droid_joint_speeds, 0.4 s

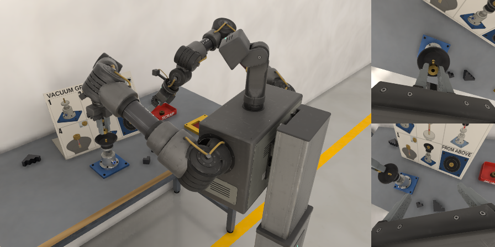R joints 116 22 -101 122 -69 -19 -11, 555 -86 219, 59 22 -78, 34 -94 -1, 110. L joints 117 5 -123 69 -71 35 149, 620 127 188, 0 0 -100, -5 -100 0, 22. Torso joints 710. Base. Camera -357 896 968, 51 -68 -53, -80 -60 0

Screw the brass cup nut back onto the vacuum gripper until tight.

[0.00, 0.00, 0.00, 0.00, 0.00, 0.00, 0.00, 0.00, -0.12, 0.03, 0.03, 0.06, 0.06, -0.14, 0.07, 0.88, 0.000, 0.000, 0.000, 0.000]
